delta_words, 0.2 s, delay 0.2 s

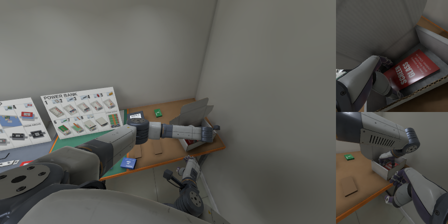R 73 591 200, -26 86 45, 68 -17 71, 40, tips 15 20 124, 21 74 125, 4 74 125, -12 75 122, -27 77 109. L 152 664 401, -1 100 0, 41 0 -91, 90, tips 15 7 124, 24 -99 125, 6 -98 126, -10 -40 66, -21 -39 59. Base. Camera 692, 0 72 69, 100 0 0

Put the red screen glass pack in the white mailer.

R right 0 close 1t500500500i500500500m500500500r500500500l500500500 L up 4 close 1t500499500i500500500m500498499r500500500l500500501 B500500500
